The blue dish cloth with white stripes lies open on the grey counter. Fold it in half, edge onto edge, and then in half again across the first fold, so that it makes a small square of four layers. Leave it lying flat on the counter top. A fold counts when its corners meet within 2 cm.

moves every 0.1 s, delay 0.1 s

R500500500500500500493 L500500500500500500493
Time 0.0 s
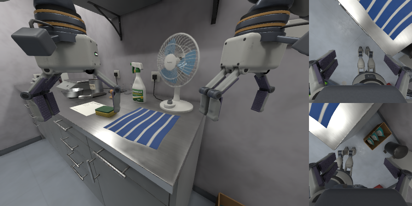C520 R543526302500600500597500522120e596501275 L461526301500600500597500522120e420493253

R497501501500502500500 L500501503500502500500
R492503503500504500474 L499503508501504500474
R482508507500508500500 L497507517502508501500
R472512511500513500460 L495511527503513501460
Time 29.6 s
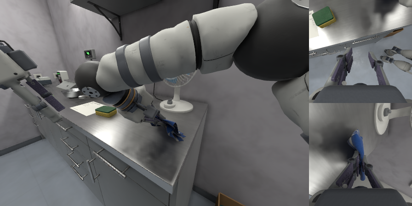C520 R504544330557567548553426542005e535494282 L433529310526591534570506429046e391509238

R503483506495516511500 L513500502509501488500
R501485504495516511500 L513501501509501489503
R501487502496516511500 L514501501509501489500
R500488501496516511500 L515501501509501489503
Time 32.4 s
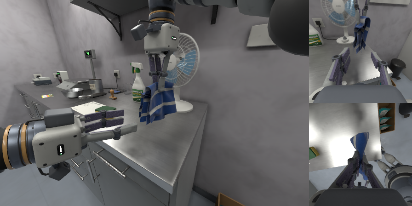C520 R502515328497600504569505428005e539488277 L479535307573515567568500426059e380534234

hold
hold
hold
hold
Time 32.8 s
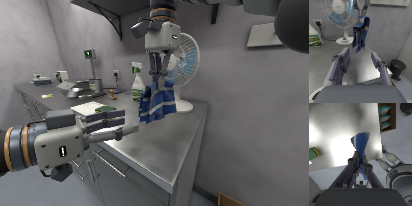C520 R502515328496600504568506427005e540487277 L480535307573514567568500427059e380534235

hold
hold
hold
hold
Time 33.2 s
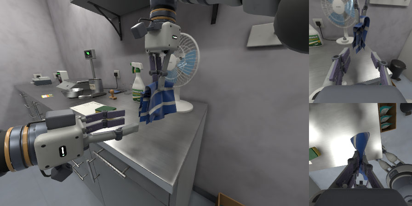C520 R502515328496600504568506427005e540487277 L480535307573514567568500427059e380534235

hold
hold
hold
L501500503500500500519
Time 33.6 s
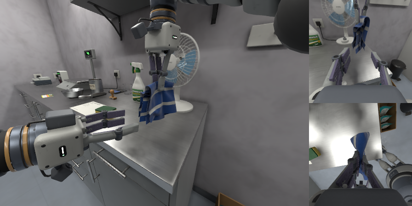C520 R502515328496600504568506427005e540487277 L480535307573514567568500427059e380534235

L502500505
L505500509
L509500511
L513500514
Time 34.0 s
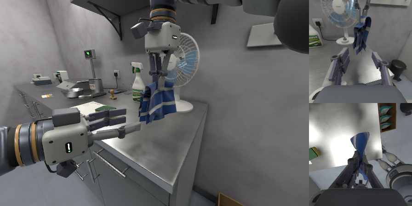C520 R502515328496600504568506427005e540487277 L481535310573514567568500426072e381534237

L515501515
L517501517
L518501517
L517500516
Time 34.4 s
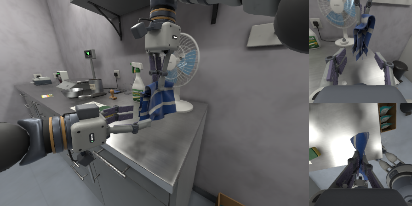C520 R502515328496600504568506427005e540487277 L487536316573515567568500426078e385535245

L515500514501500500488
L512500510
L508500506500499500470
L505500502
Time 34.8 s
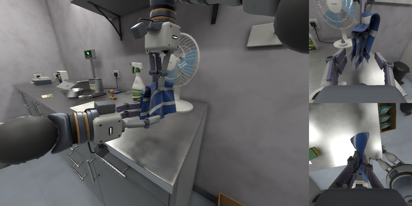C520 R502515328496600504568506427005e540487277 L493536321573514567568500426074e390535253

L504499499500500499464
L504500497
L503500497500500500490
L502500497500500500490
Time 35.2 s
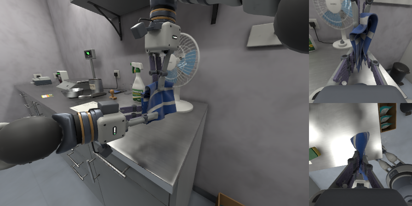C520 R502515328496600504568506427005e540487277 L494536321573514567568500427027e391536254

L502500497500500500490
L502500498500500500493
hold
hold
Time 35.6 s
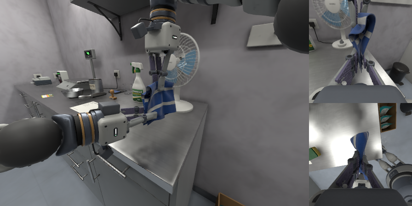C520 R502515328496600504568506427005e540487277 L495536320573514567568500427012e392536255

L500500500500500500494
L500500500500500500494
L500500500500500500495
hold
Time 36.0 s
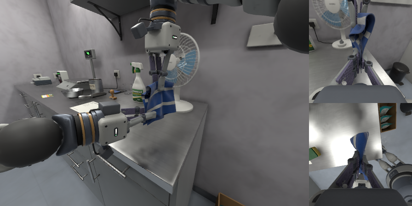C520 R502515328496600504568506427005e540487277 L495536320573514567568500427003e392536255

hold
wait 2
L500500500501500501500
L500500500502500502500
hold
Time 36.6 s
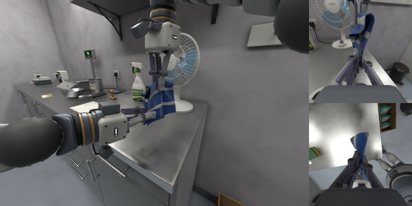C520 R502515328496600504568506427005e540487277 L495536320573514567568500427003e392536255

hold
R500501501501501501500e507499501 L499500502502500502500
R501502503503501502500e514499503 L499500506504500504500
R502503507505500505500e525498504 L498500512507501509500
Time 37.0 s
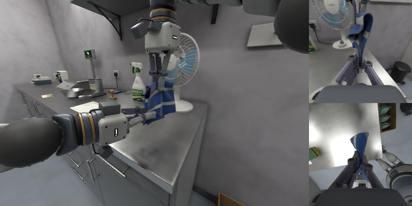C520 R503515328496600504568506427005e541487277 L495536320572514568568503427003e392536255

R503503510507500507500e532499504 L497500517509501513500
R503503511509500508500e536499503 L495499520511501516500
R504504511509500509500e536501503 L495500521512501517500
R503504512510500509500e535503502 L494499521512502517500
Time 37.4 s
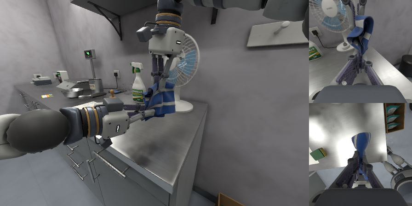C520 R503516331490599511567515428005e552487278 L494536325571517568566518427003e393530255

R504504512510500509500e534504502 L494499522512502517500
R504505512509500509500e531505501 L495499521512501517500
R504505512509500509500e529506501 L495499521513501518500
R503506511508500508500e527509503 L496500521513502518500
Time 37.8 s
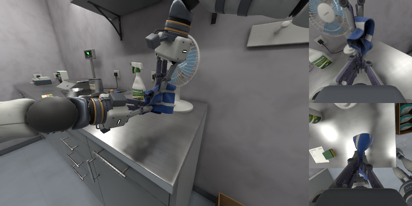C520 R504518335479595524564532431005e564488279 L492535333569521569556544430003e397520255

R503506511508500507500e526512505 L496499521512502517500
R503508512508500507500e525515507 L496500521512502517500
R503509513508500508500e526517507 L496500520512503517500
R504510514509500508500e526519507 L497500520512504517500
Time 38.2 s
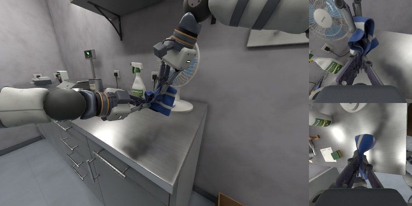C520 R506521341468588535560548436005e574492281 L490535342565526571539569439003e403511256

R504510515509500509500e525521507 L498500520512504517500
R504513515509500508500e524523507 L498502520511504518500
R504513515508500508500e521523507 L499501519511504517500
R503514514508500507500e520525507 L499499519511504517500
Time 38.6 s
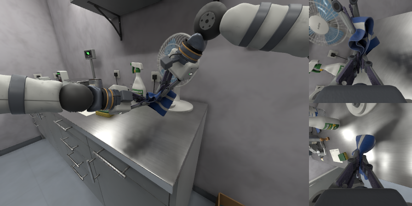C520 R507525346459579545554561442005e584500284 L489536350563529572518584450003e412504257

R503515514508500507500e518526507 L499501519511505517500
R503515514508500507500 L498501519511505518500
R503516513508500507500 L498503516511505518500
R501521507508500507500 L497508510509505517500
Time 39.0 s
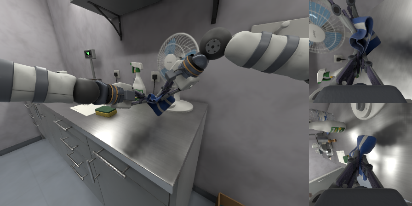C520 R508530352452569553547572449005e591509286 L489536357561533572494592462003e421499259

R498526499508500508500 L495515503507504516500
R495528489507500507500 L493520493503503513500
R493528482505499505500 L492524484499502509500
R492527478504499504500 L491525479497501506500
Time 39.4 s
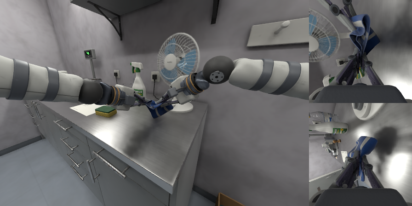C520 R508540352445558560539581457005e597516285 L487541359557539572473592472003e425498260

R492527477503500503500e509514499 L492527478496500505500
R492526477502500503500 L492525478496500504500
R492524479502500502500 L492523479497500504500
R492519481 L493518481498500503500
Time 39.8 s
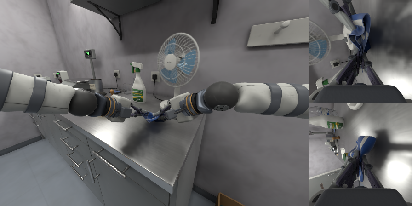C520 R505550344443553563536585461005e601521284 L484550351554546570466589468003e419498258

R493515483501500501500 L494515483498500502500
R495510488 L496510488
R497506492 L497506492499501501500
R498503496500499500500
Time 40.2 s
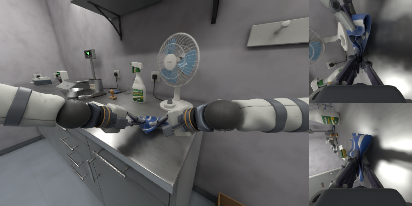C520 R502556337442550564534586463005e602523285 L481556344553548569464587467003e414499256

hold
hold
hold
hold
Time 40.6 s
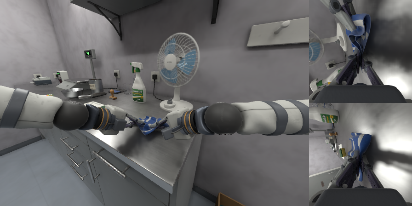C520 R502557336441550563534586463005e601524285 L481557343553549569463587466003e414499255

hold
R501499500500500500507
R501497500500500500513
R501497499
R502497498
R503498497
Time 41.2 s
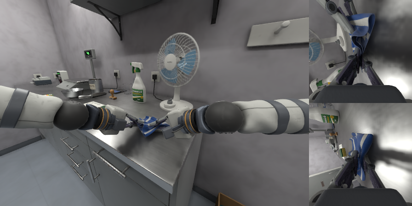C520 R502556336441550563534586463014e602523285 L481557344553549569463587466003e414499255

R504498495
R507498491
R511497487
R516496484500500500503 L500500499
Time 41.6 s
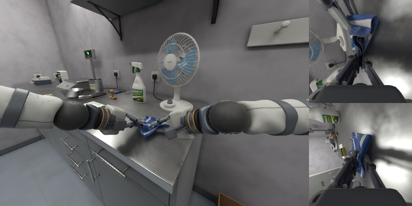C520 R504555334441550563534586463018e604523283 L481557343553549569463587466003e414499255

R517493481500500499512
R516484482496501496500
R514475485491501492524e502489493
R510465490488500489500e492482501
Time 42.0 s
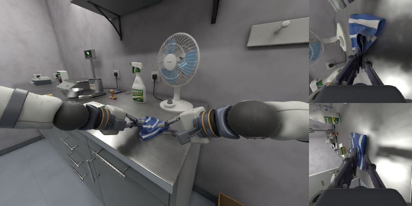C520 R509553328442551563535586463018e609524277 L481557343553549569463587467003e413499255

R505459494486499488517e482476508
R501456497486499487500e473471513
R498458499486500488507e468474517 L500500500
R498466500489500490500e470478515
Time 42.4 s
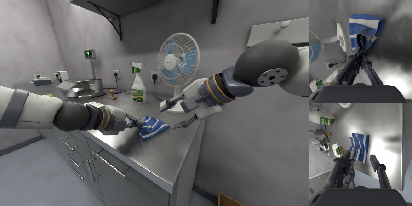C520 R513538325452570553547572449054e604516279 L481557343553549569463587466003e414499255

R498476500491500492500
R499487500
R499495500498500498500
hold
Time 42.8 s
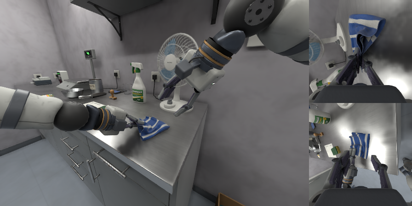C520 R513528324460581543555559441059e595509283 L481557344553549569463587466003e414500255

hold
hold
R499502501499499498497
R498505502497498496489
R496509504493497492500
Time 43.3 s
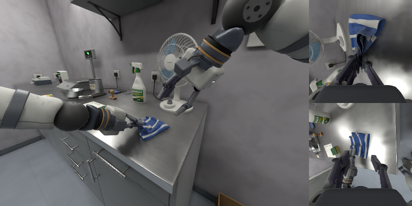C520 R513527325461581543556558441059e594509283 L481557344553549569463587466003e413500255

R494512505490496488480
R492514506488495486500
R492516506488494485478
R493516506488494485500
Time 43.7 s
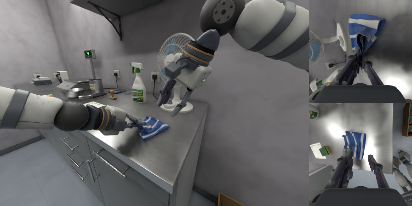C520 R510532326471591530566542438039e585506287 L481557343553549569463587466003e414500255

R493517506487494484490
R492516506487494485500
R492517506488494484489e455504513
R492519507488494485500e454506511
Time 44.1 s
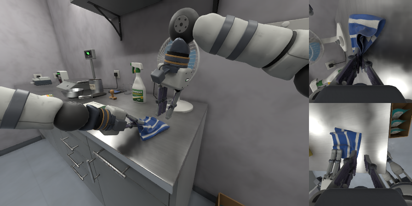C520 R508538329489599512577516439020e570504292 L481557343553549569463587466003e414500255

R491521507488495485496e451504507
R491523508489495486500e451502502
R490526508491495487500e453505500
R491527509495497492500e466508501
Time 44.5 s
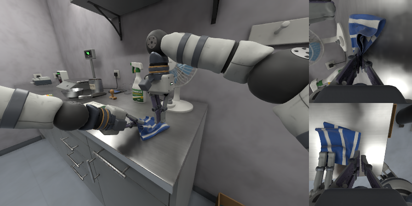C520 R504546331508599495582490444003e551506295 L481557343553549569463587467003e414499255

R492525509
R495520507500500499500
R497513504
R498506502
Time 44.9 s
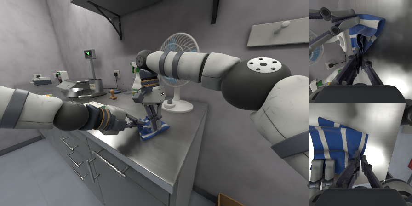C520 R501555334516598490583481447003e542510296 L481557343553549569463587466003e414499255

R500503501
hold
hold
hold
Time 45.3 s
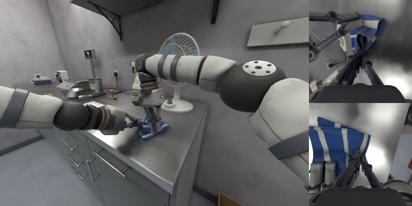C520 R501557335516598490583481447003e541510296 L481557343553549569463587467003e414499255

hold
R500502499500499501500
R500503499
hold
R500501500
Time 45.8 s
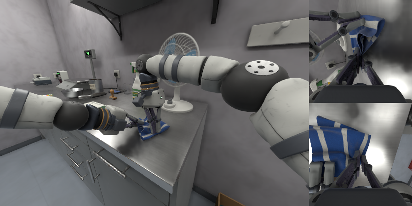C520 R501557335516598490583482448003e542510296 L481557343553549569463587466003e414499255

R500501500
R501502500
R502501499
R504501497
R506500496
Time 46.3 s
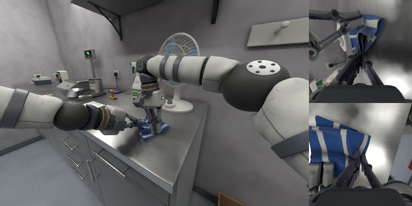C520 R502558334516598490583481448003e543510296 L481557343553549569463587466003e414499255

R508500495
R508499495
R508499494
R508500495
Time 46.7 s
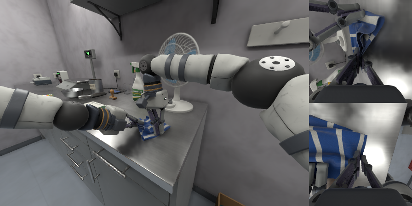C520 R504558332516598490583482448003e547509296 L481557343553549569463587466003e414499255

R507501495
R506501496
R504500497
hold
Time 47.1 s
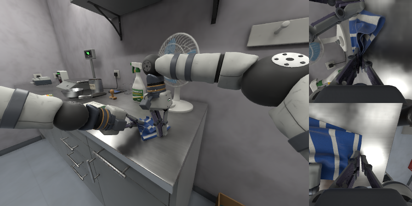C520 R507558331516598490583482448003e552508296 L481557343553549569463587466003e414499255

hold
hold
R500496500500498500505
R500491500500495501506
R498484502501490502500
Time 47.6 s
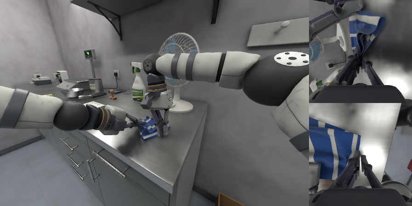C520 R507557330516598490584482449003e552507296 L481557343553549569463587466003e414499255

R497481506501486504500
R494483512501483505500
R492488517501482506500
R490494520502482506500
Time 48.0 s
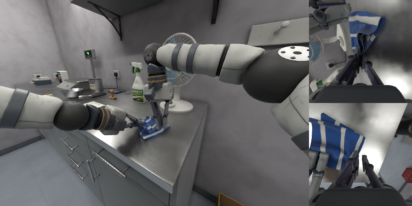C520 R506550334512599494593487466008e551505295 L481557343553549569463587466003e414499255

R489497521502482506500
R489499521502482506500
R489500521502482505500
R490504520502482504500
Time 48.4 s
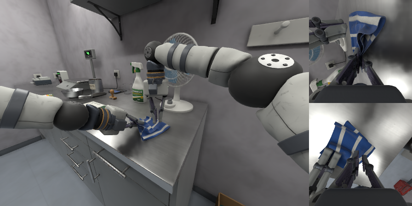C520 R502549341504600497599495490008e545508295 L481557343553549569463587466003e414499255

R490509519502481504500
R491515517501481502500
R492518515501482501500
R494516511501486500500
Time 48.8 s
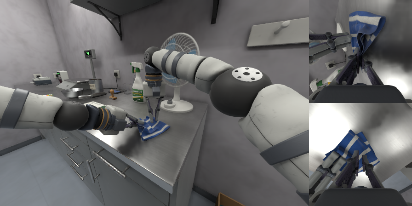C520 R498553348501600499599500514008e537513296 L481557343553549569463587466003e414499255

R496512507501491500500
R498505504501496500500
R499502502
hold
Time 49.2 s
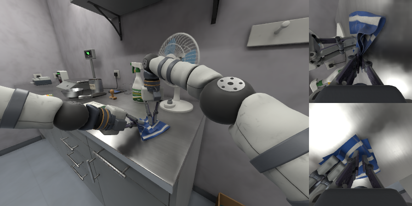C520 R496557351500600500597500525008e533517297 L481557343553549569463587466003e414499255

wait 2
R500502500
R500504500
R500506500
R500505500
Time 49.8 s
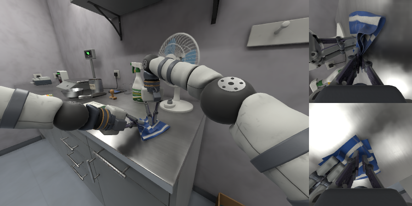C520 R497558351500600500597500525008e533517297 L481557343553549569463587466003e414499255

R500504500
R500503500
R500502500
hold
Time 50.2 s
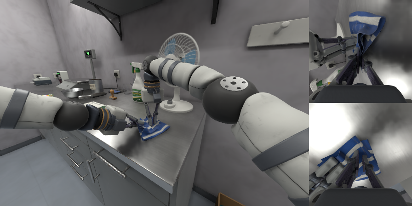C520 R496558351500600500597500525008e535517297 L481557343553549569463587466003e414500255

R502501500499502500500
R504501500500505500500
R506502500500508500500
R508502500500509500500
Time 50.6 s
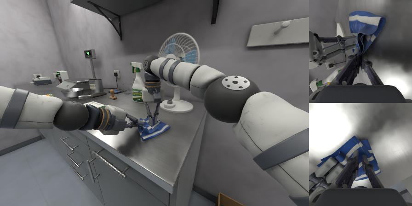C520 R497558351500600500597500523008e535517298 L481557343553549569463587466003e414499255

R509501500499510500500
R509501500500510500500
R509501501500511500500
R508502500500510500500
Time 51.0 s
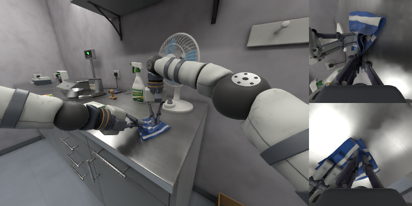C520 R500558351500600500599500510008e540515298 L481557343553549569463587466003e414500255

R507502500499508500500
R506501500500506499500
R504501500500504499500
hold
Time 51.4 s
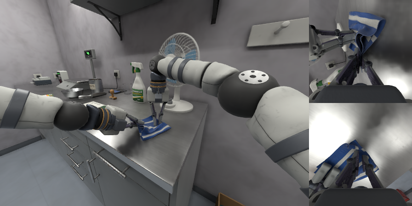C520 R502558351500600500600500499008e543514298 L481557343553549569463587467003e414500255

hold
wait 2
R501497501499498500505
R501491501498495500509
R500483499497490499500
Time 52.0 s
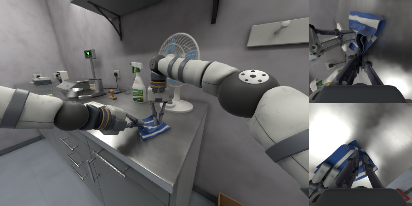C520 R503558351500600500600500498008e543514298 L481557343553549569463587467003e414500255

R499478495497486499515
R498480490496483499500
R498486486496482499510
R498492483495482499500
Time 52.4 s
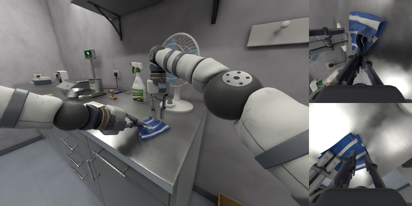C520 R502550349501600495598500518026e534514296 L481557343553549569463587467003e414499255

R498495481495481499504
R498496481495481499500
R498497481495481499505
R498497480495481500500
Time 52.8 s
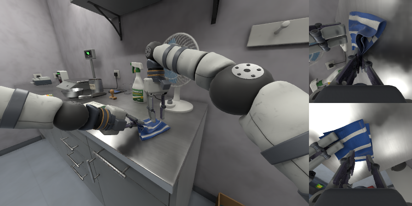C520 R502548342504599490591500542034e536511295 L481557343553549569463587467003e414499255

R497499480494481500503
R497502480494481499500
R496508482495482499500e504495499
R495514485496484500500e506495499
